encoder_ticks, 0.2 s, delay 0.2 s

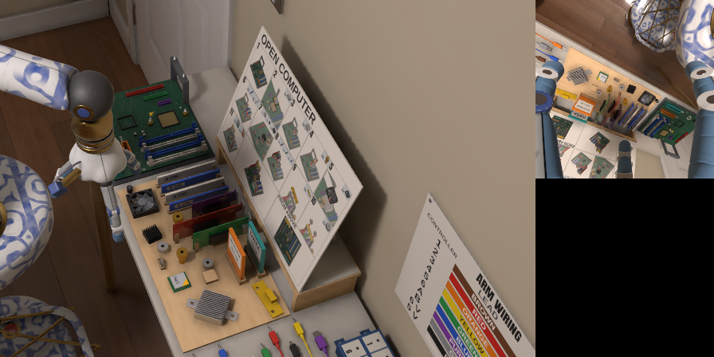R joints 0 -12 -32 117 -7 73 -120, 295 -182 308, 0 0 -100, 0 100 0, 142, tips 0 -82 147, 71 41 147, -71 41 147. Torso joints 522. Base. Camera 121 -1083 1516, 29 55 -78, 91 -40 6
2047,1909,1681,3381,1971,2882,687,142,0,-82,147,71,41,147,-71,41,147,522,0,0,2048

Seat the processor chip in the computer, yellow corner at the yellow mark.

2042,1979,1660,3395,2006,2806,661,129,0,-70,147,61,35,147,-61,35,147,522,0,0,2048
